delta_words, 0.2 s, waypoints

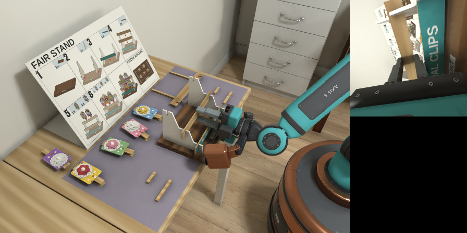R 80 640 684, -89 0 45, 0 100 0, 27. Base. Camera 720, 0 69 73, 100 0 0

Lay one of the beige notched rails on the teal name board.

R up 2 open 15 B500500500
